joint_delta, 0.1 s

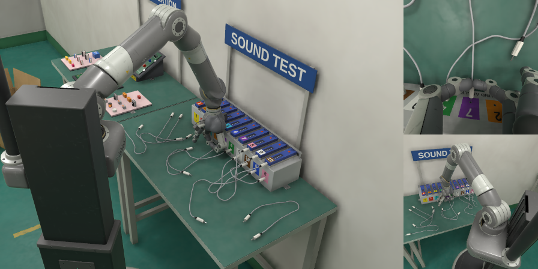R joints 39 60 0 92 -19 34 -78, 493 -380 833, -6 -6 -100, 77 63 -9, 0, tips 0 -8 159, 30 111 168, 0 13 161, -30 110 168. Torso joints 888. Base. Camera -973 -443 1912, 82 7 -57, 9 -100 1

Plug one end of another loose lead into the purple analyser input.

R503505502490497505493500t500504497i500500500m500496498r500500500 B500500500
